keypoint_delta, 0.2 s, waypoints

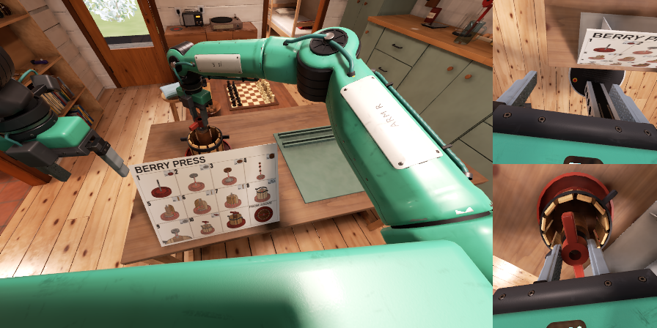R -174 391 516, -1 100 -1, 86 0 -51, 37. L -318 280 196, 0 100 0, 100 0 9, 110. Base. Camera 616, 0 79 61, 100 0 0

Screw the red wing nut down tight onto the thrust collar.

R499499500496500554504500450 L500500500
